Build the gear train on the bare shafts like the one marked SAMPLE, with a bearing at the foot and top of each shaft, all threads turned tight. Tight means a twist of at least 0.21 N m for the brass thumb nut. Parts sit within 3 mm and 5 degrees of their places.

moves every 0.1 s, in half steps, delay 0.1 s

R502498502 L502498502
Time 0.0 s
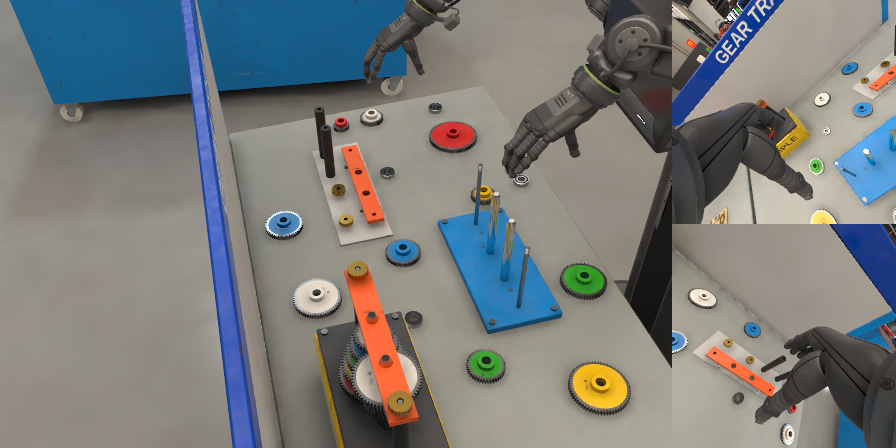C543 R517688550500600500401500483081t513490603i518589604m503590605r489590602l476588586e571639624 L565665454500600500599500517081t513510603i518411604m503410605r489410602l476412586e655631424

B504501501
B515503505
B529506509
B538508512
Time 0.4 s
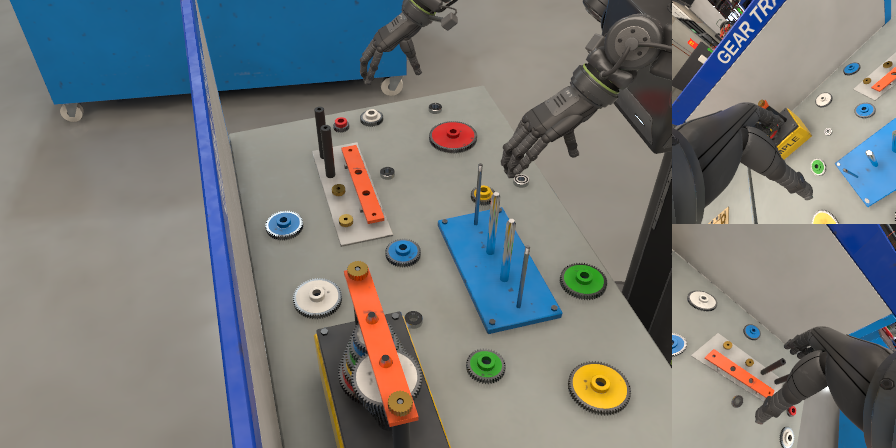C543 R514687548500600500402499482081t513490603i518589604m503590605r489590602l476588586e568639623 L563664453500600500598500518081t513510603i518411604m503410605r489410602l476412586e653630423

B540508512
B535507511
R508496503 B524505508
B510503504
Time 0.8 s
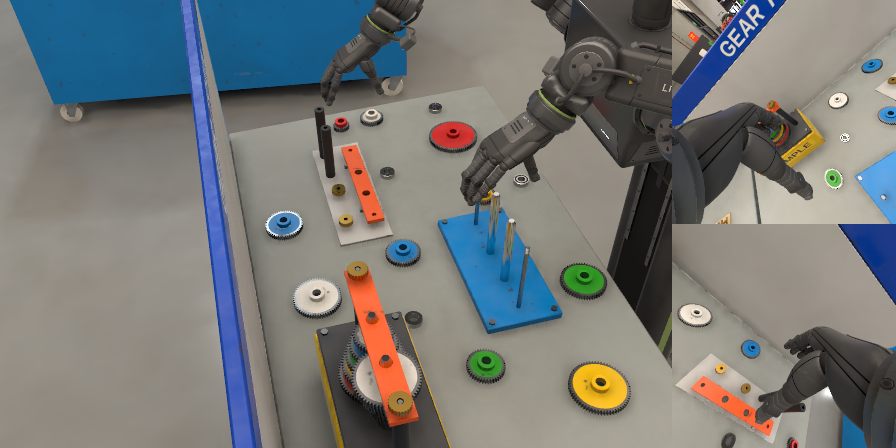C543 R495689536501600501402501478081t513490603i518589604m503590605r489590602l476588586e550639613 L547666442501600501598499522081t513510603i518411604m503410605r489410602l476412586e641630417

hold
hold
L500500502
hold
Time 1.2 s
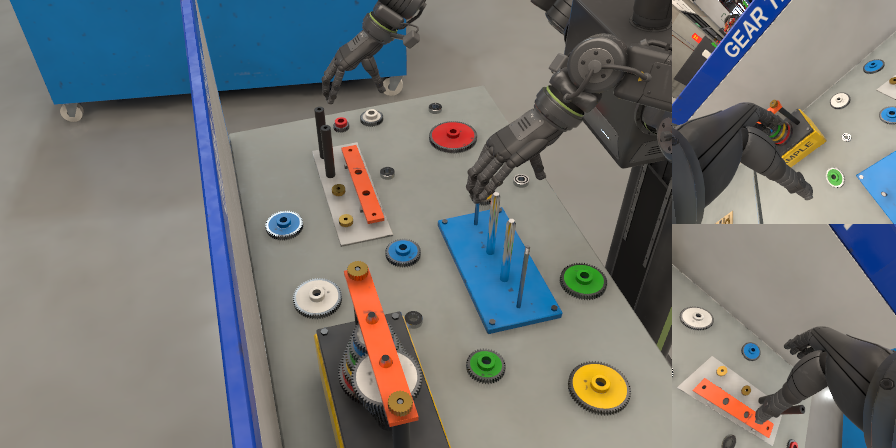C543 R498687535500600500402500478081t513490603i518589604m503590605r489590602l476588586e547639612 L550664442500600500598500522081t513510603i518411604m503410605r489410602l476412586e641631416

hold
hold
hold
hold
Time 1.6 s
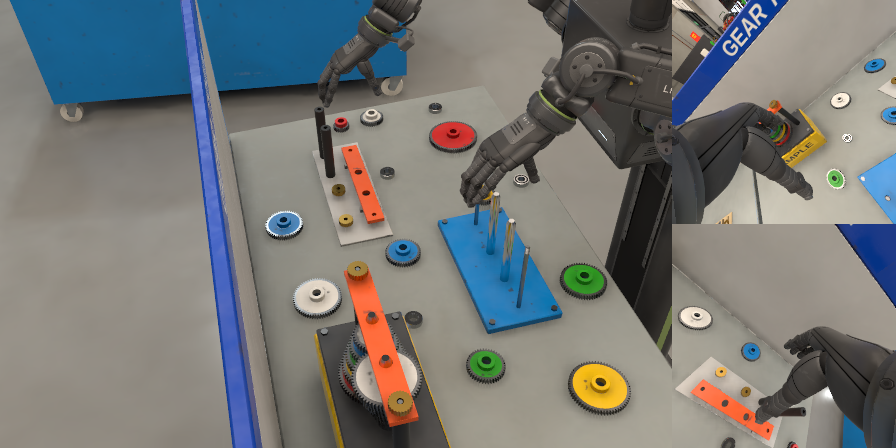C543 R496688535500600500402500478081t513490603i518589604m503590605r489590602l476588586e547639611 L548665441500600500598500522081t513510603i518411604m503410605r489410602l476412586e640631416

hold
hold
hold
hold
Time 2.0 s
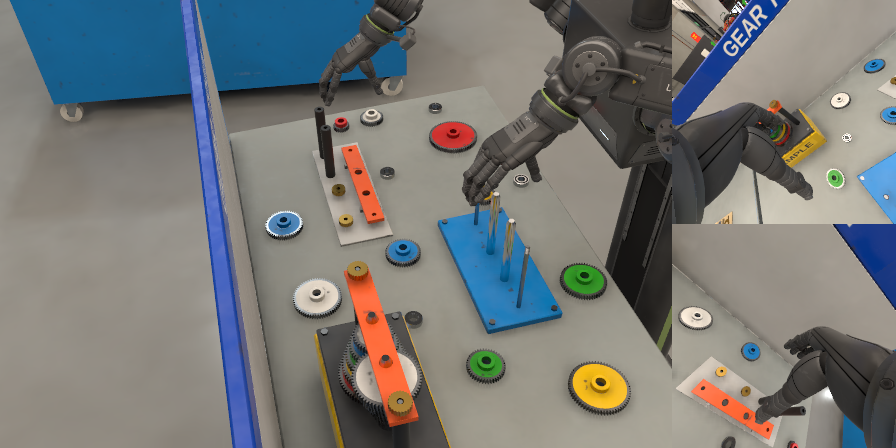C543 R496688535500600500402500478081t513490603i518589604m503590605r489590602l476588586e547639611 L549665441500600500598500522081t513510603i518411604m503410605r489410602l476412586e640631416

hold
Rr500499500
Ri501500500m501500500r500483501l501493503
Ri502500500r501456489l503469505
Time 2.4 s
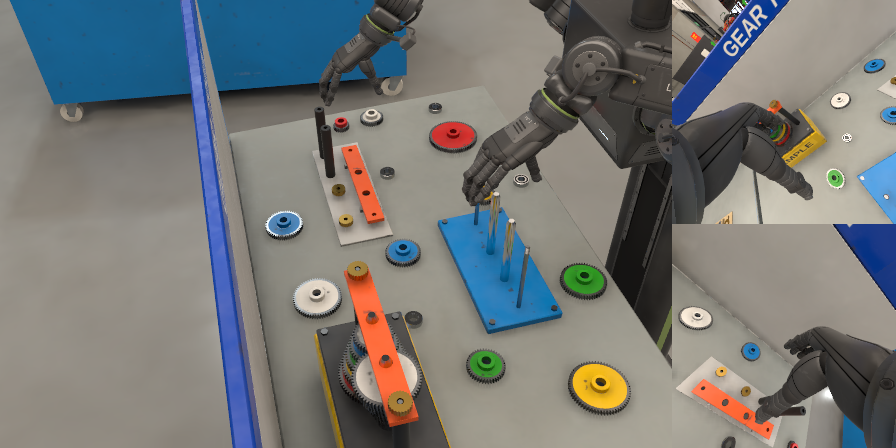C543 R496688535500600500402500478081t513490603i518589604m503590605r489589602l476588586e547639611 L549665441500600500598500522081t513510603i518411604m503410605r489410602l476412586e640631416

Rm502500500r502448464l506449488
Rr502466456l505455464
Rr501488467l504479461
Rl500497477
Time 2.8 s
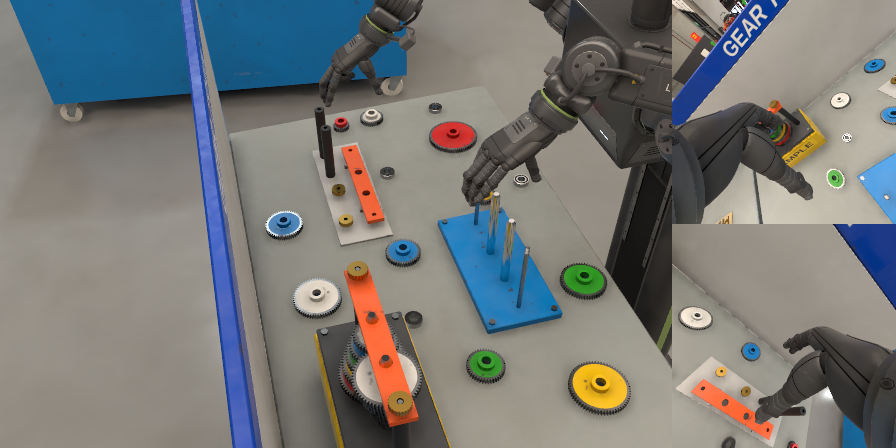C543 R496688535500600500402500478081t513490603i520589604m505590605r491534564l483532565e547639611 L549665441500600500598500522081t513510603i518411604m503410605r489410602l476412586e640631416

Rr500500496l500500495
Rl500500498
Rr500500499 L504498498
Rr500500499l500500499 L507498495502498502500
Rl500500499 L512498485504498502500e515512493
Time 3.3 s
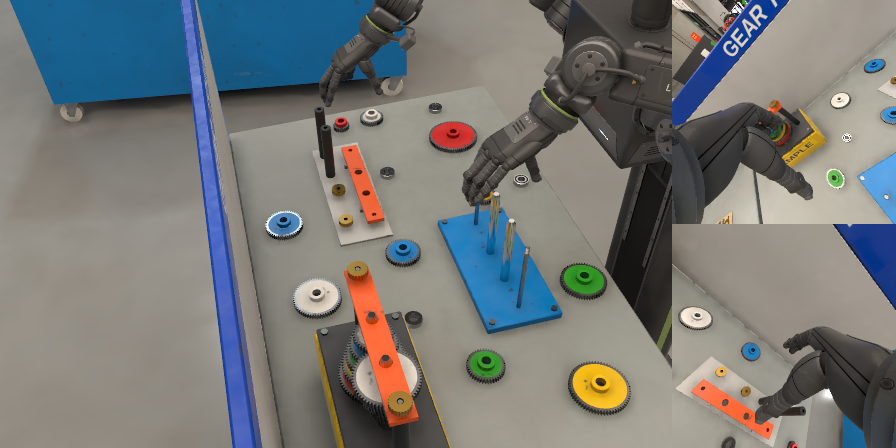C543 R496688535500600500402500478081t513489603i520589604m505590605r492534556l482532551e547639611 L549665441500600500598500522081t513510603i518411604m503410605r489410602l476412586e640631416

L518500478508496505500e525520490
L525502470511496507500e535530487
L529506467513496507500e540542484
L532510465517498510500e542554480
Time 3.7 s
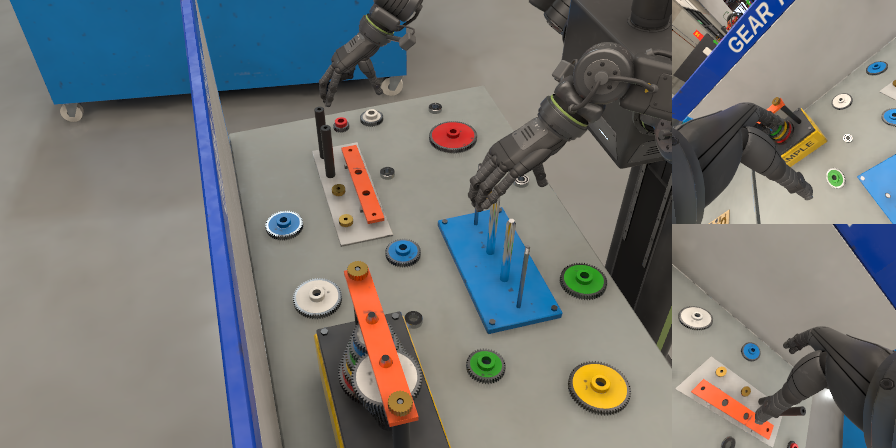C543 R496688535500600500402500478081t513489603i520589604m505590605r492534555l482532550e547639611 L551665438498600504597501524081t513510603i518411604m503410605r489410602l476412586e644634414

L529516469521500510500e541566476
L526520476523504512500e535578473
L521526490525510513500e525586472
L513530507527516513500e511592471
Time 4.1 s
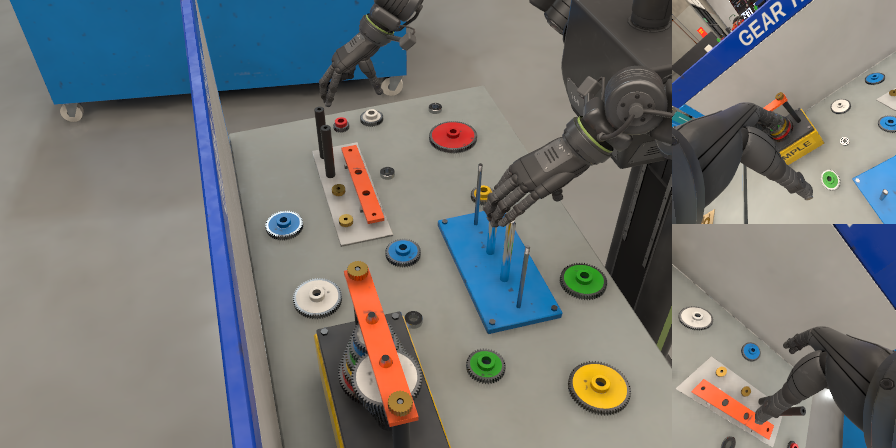C543 R496688535500600500402500478081t513489603i520589604m505590605r492534555l482532550e547639611 L555667433492598516597504524081t513510603i518411604m503410605r489410602l476412586e652645410

L501532526527524513500e493596469
L491530547525530513500e473594469
L483526569521538514500e455590469
L477520588517544514500e434578471
